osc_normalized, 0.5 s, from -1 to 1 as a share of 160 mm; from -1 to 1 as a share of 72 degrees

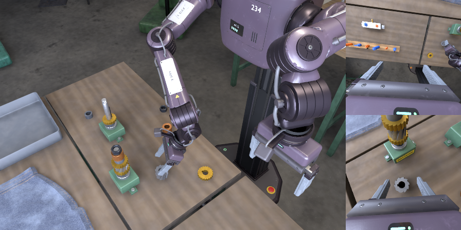R 528 13 69, 48 -26 -84, -48 -88 0, 74. L 475 412 446, 0 0 -100, 0 -100 0, 110. Base. Camera 847 573 993, -40 -57 -72, -79 61 -4

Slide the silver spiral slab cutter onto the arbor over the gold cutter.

[0.007, 0.051, -0.038, -0.001, 0.002, -0.012, -0.35, 0.000, -0.005, 0.002, 0.000, 0.000, 0.000, -1.00, 0.000, 0.000, 0.000]
